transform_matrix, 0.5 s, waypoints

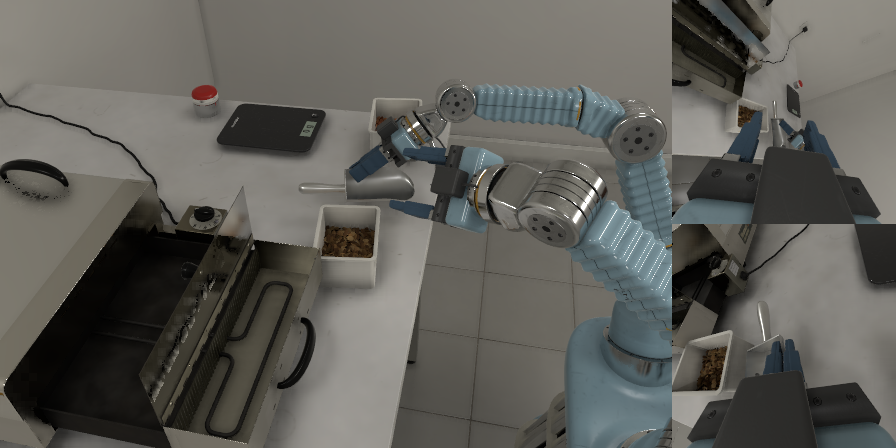R 669 -140 934, 75 33 -57, 22 -94 -26, 6. L 534 142 1148, 79 -50 -35, -13 -70 70, 60. Camera 450 804 1668, 20 -72 -67, -97 -23 -5
right matrix: 0.622 0.225 0.750 0.669 -0.064 -0.940 0.335 -0.140 0.781 -0.256 -0.570 0.934; gripper: 0.006
left matrix: 0.595 -0.129 0.793 0.534 0.511 -0.701 -0.497 0.142 0.620 0.702 -0.351 1.148; gripper: 0.060

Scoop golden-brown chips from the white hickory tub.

right matrix: 0.621 0.224 0.751 0.666 -0.065 -0.940 0.335 -0.145 0.781 -0.257 -0.569 0.947; gripper: 0.000
